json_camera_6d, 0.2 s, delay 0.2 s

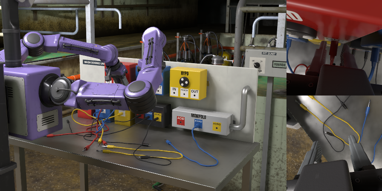R 16 -26 1644, -13 92 37, 80 -13 59, 54. L -101 -51 2027, 30 69 65, 85 11 -51, 30. Base. Camera 610, 0 -98 -22
{"right": {"position": [0.016, -0.026, 1.644], "rotation": [-0.586, -0.373, 0.719, 0.800, -0.128, 0.586], "gripper": 0.054}, "left": {"position": [-0.101, -0.051, 2.027], "rotation": [0.429, -0.712, 0.557, 0.852, 0.114, -0.511], "gripper": 0.030}, "base": [0.000, 0.000, 0.000]}

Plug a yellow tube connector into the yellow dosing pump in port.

{"right": {"position": [-0.030, 0.004, 1.683], "rotation": [-0.900, -0.297, 0.318, 0.385, -0.200, 0.901], "gripper": 0.007}, "left": {"position": [-0.108, -0.060, 2.016], "rotation": [0.428, -0.712, 0.557, 0.853, 0.114, -0.509], "gripper": 0.030}, "base": [0.000, 0.000, 0.000]}
